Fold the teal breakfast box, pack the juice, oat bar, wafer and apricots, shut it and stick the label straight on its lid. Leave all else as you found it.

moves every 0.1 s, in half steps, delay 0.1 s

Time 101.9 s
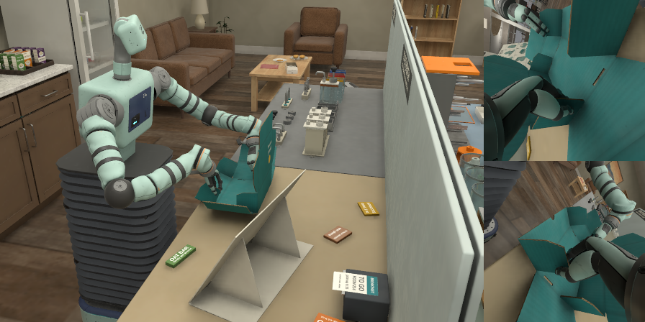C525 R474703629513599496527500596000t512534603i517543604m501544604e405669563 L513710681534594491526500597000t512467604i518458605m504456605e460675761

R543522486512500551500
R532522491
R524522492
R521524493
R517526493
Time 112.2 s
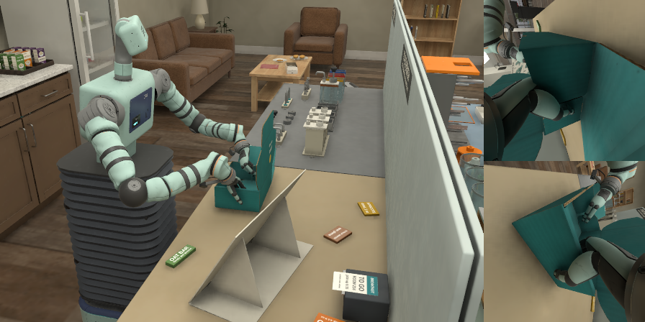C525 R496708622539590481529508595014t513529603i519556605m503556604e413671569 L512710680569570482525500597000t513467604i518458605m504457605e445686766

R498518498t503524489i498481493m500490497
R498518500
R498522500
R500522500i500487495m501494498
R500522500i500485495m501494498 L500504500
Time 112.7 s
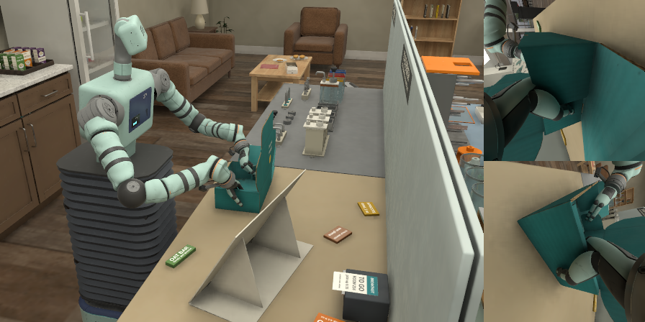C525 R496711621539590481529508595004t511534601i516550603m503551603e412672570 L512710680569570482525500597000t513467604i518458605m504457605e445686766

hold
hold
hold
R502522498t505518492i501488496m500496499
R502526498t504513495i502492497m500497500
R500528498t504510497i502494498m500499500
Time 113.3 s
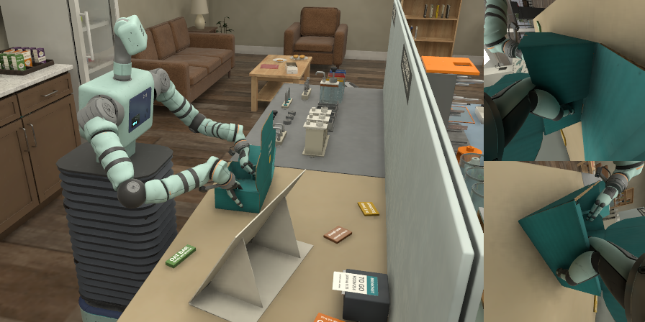C525 R496712621539590481529508595004t510533602i516549603m504550603e412673571 L512710680569570482525500597000t513467604i518458605m504457605e445686766

R500530498t504507498i501496499
R500530498t503506498i500498499m500501500
R499530496t503506499i500499500m500501501
Rt503505499
Rt503505499i500500501m500501501
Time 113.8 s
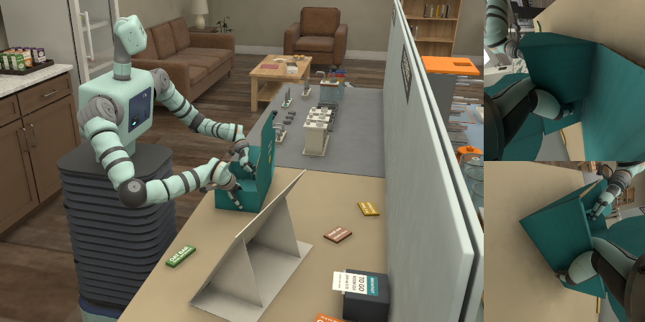C525 R496714622537591481530508595007t510530603i517548603m504550603e413673571 L511710680569570482525500597000t513467604i518458605m504457605e445686766

R501528494t503504499
hold
Ri500500499m500501500
Rt502504499
L502500498500500500500
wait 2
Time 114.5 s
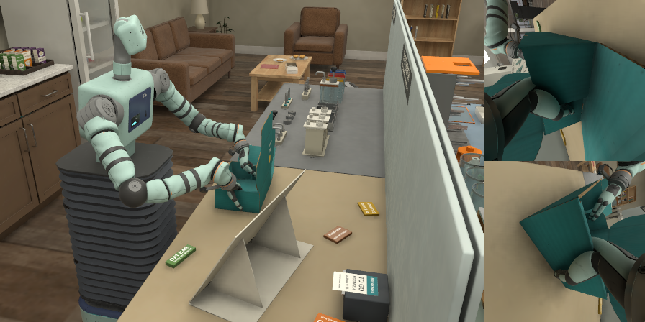C525 R496714622536591481529509595008t511529603i518549604m503552604e413673571 L511710680569570483525500597000t513467604i518458605m504457605e445686766

hold
L502500498500500500500
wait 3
R501526494 Lt506472486i497523487m500503499
R501520494 Lt503485494i499513494m500501499
R501514494t502503499 Lt500501500i499500500m500500499
Li500499500m500499500
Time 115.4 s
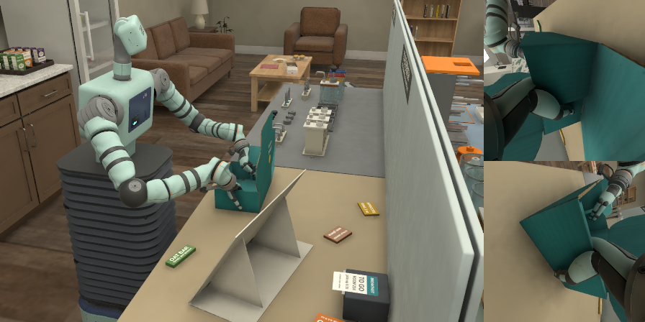C525 R496714622536591480529509595008t511529603i518549604m503552604e413673571 L511710680569571483524500597000t513468604i516458606m504457605e445686766

R501514496 L500498498i501500500
L496492501500502498500t501500500i501499500m500499500
L493486503499502496500i501499500
L491480503498502498500t500504499i501491499m500493500
L490476502500500502500t500501499i500492499m500497500
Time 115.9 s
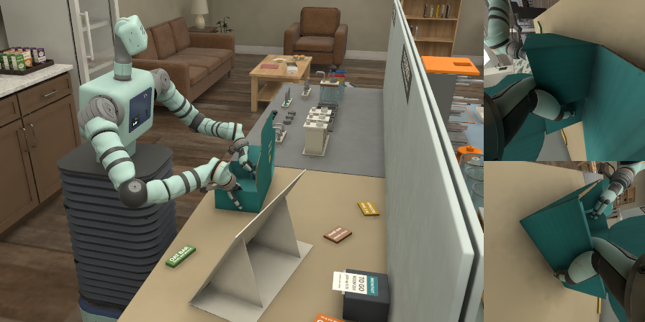C525 R496714622537591481529508595009t512529603i518549604m503552604e413673571 L511709680569570482525500597002t513471605i517457606m504455605e445686767

L491470503502500510500t500506499i500486499m500493500
L495466503505500521500t500502500i500495500m500497500
L497464506508500530500t500507500i500493500m499492500
L499464506509500534500t500504500i500498500m499495500
L501462506508498538500t500505500i500495500m499494500
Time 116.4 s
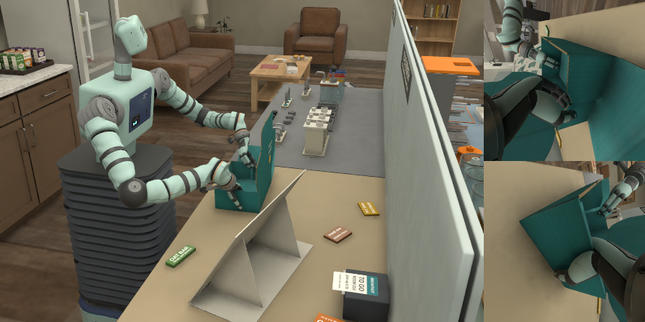C525 R496714622537591480529508595009t512529603i518549604m503552604e413673571 L509700682556581485525500597019t513477604i518445605m504446605e451679769

L501462506508498538500t500502500
L501464506508500538500t500502500m500497500
L501464508508500538500t500502500i500498500m500497500
L500462510508498538500
L502462514509498536500t500502500i500498500m500498500
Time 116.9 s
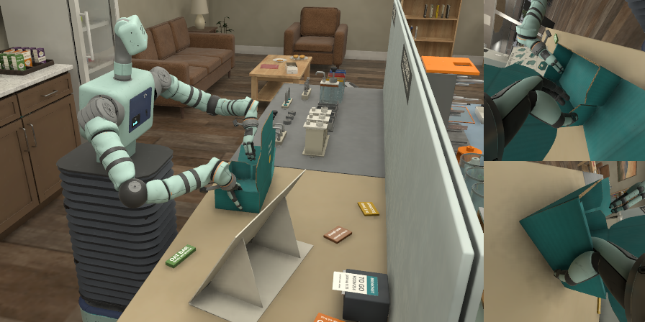C525 R496714622537591480529509595009t512529603i518549604m503552604e413673571 L508691685525597493524501597028t513481604i518441605m503440605e464665768

L507464531505500535500e520464499
L512466554499500532500t500502500i500498500m500498500
L518474580493500521500
L521482598486500510500t500502500
L522484605483500505500
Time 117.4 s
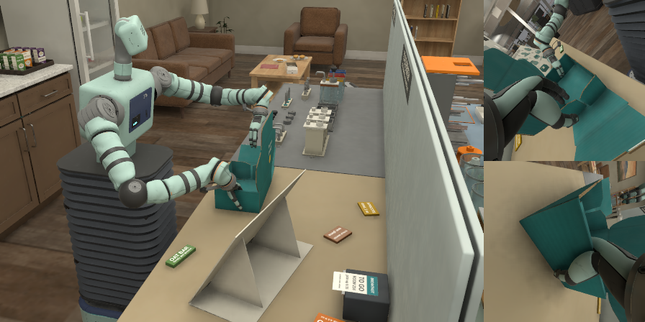C525 R496714622537591481529508595009t512529603i518549604m503552604e413673571 L510683700499600492523508597032t513483604i518438605m503438605e468655772

L524488605483500505500i500499500m500499500
L524494603485500504500
L522506594485500504500t500502500i500498500m500498500
L516538567485500504500
L508570540485500504500i500498500
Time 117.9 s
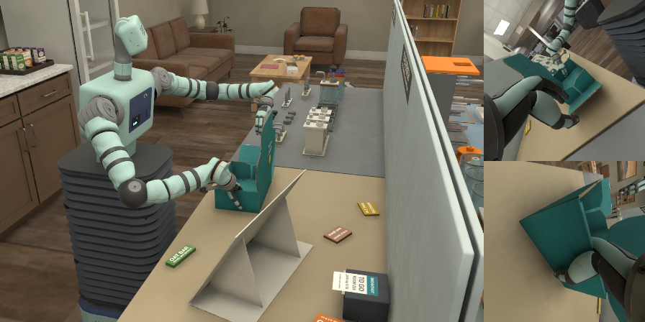C525 R496714622537591480529508595009t512529603i518549604m503552604e413673571 L516682727495597475522525594036t513485604i518437605m503436605e460653783

L505586523487500504500
L502584512490500502500t500503500i500497500m500497500
L498568488490500502500
L493546465490500500500t500503500
L488514448t500504500i500497500m500497500
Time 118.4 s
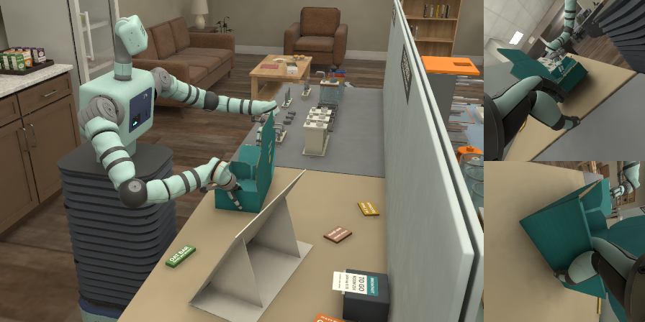C525 R496714622537591480529509595009t512529603i518549604m503552604e413673571 L517703729491592463521538590042t512488604i518433605m503433605e458663779

L487486441500500500500t500503500
L488470449502500500500t500505500i500495500m500495500
L491466464504500501500
L497476481
Lm501498500
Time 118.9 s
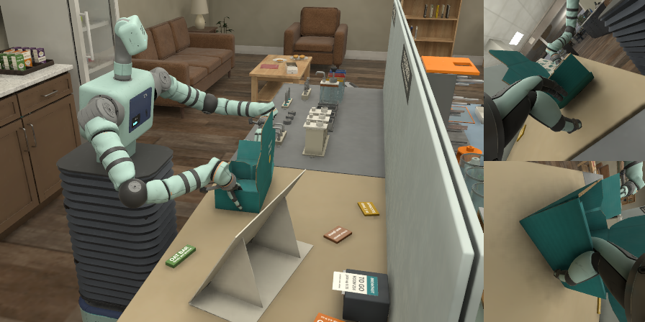C525 R496714622537591481529508595009t512529603i518549604m503552604e413673571 L514699717491593464521537590052t512493604i518428605m503428605e458666777

hold
L498498498
hold
hold
L493478467492500501500
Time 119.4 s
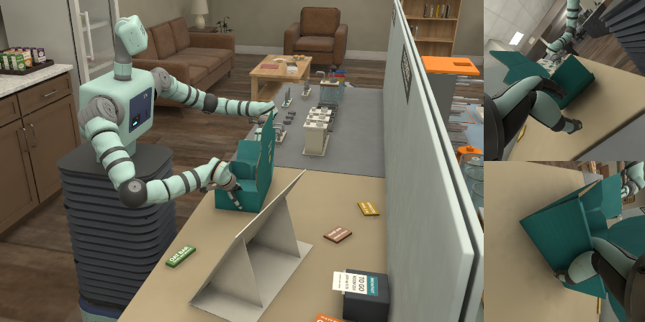C525 R496714622537591481529508595009t512529603i518549604m503552604e413673571 L514698717491593463521538590054t512494604i518428605m504427605e458666777

L486460435481500503500m500501500
L484460423475500504500
L482468418473500506500
L482482418473500506500m499500500
L482494418473500506500m499499500
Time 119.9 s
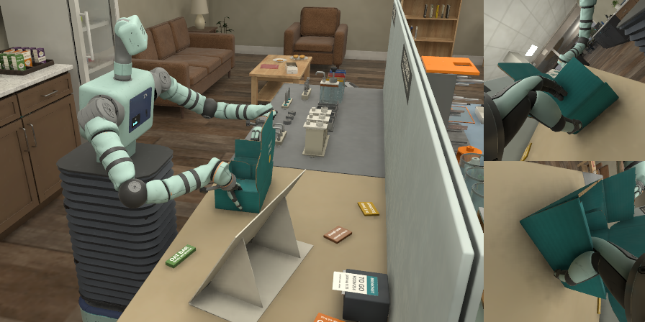C525 R496714622537591481529508595009t512529603i518549604m503552604e413673571 L510690699488583446519555581053t512494604i518428605m504429605e458670773

L483506427477500506500
L486516435483500505500
L488520448492500501500
L490520460502498498500m501500500
L494518471517498497500m501499500
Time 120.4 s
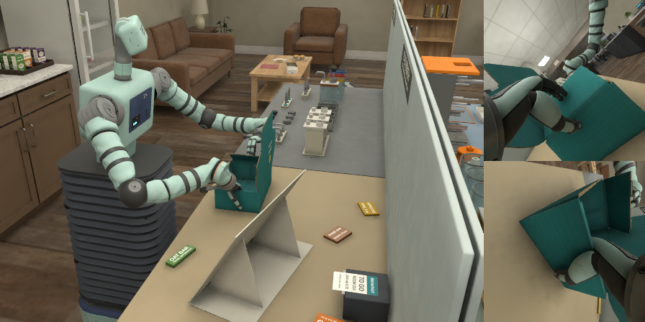C525 R496714622537591481529508595009t512529603i518549604m503552604e413673571 L506693681485574434517567572053t512494604i518428605m503429605e457679761

L495514479530500492500m501498500
L499510484534500487500m500498501
L500510486535500485500t500499500i500501500m500500501
L502512488533498483500
L504514490532498479500i500503500m500502500
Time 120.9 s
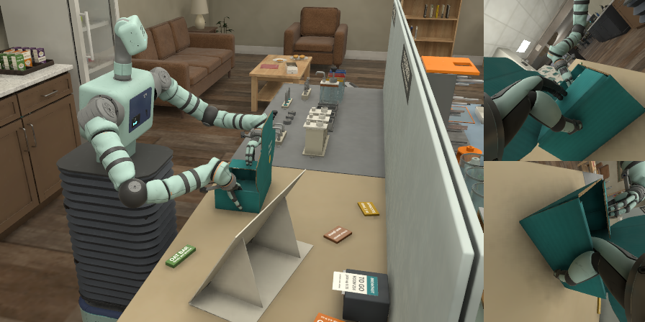C525 R496714622537591481529508595009t512529603i518549604m503552604e413673571 L505697677494590457522543587054t513494604i518428605m504427605e460675761

L503514494532498477500t500493500i500504500
L503514494530496476500t500491500i500505500
L503514496528494474500t500492500i500506500m500503500
L505514497526494474500t500493500
L504516499522494473500t500494500i500505500m500503500
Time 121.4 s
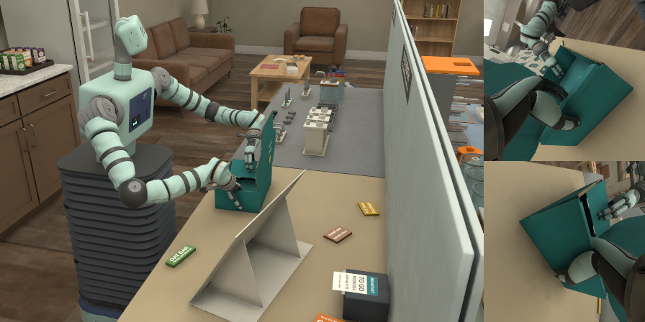C525 R496714622537591481529508595009t512529603i518549604m503552604e413673571 L507702677517597484525512596045t513488604i518432605m504430605e463671762

L504518499519494471500t500494500i500505500m500503500
L506516501515494470500i500505500m500503500
L508514501510494473500t500494500i499505500m500503500
L506512503505496483500t500493499i499505499m500504499
L503510507t500492498i500506499m500504499
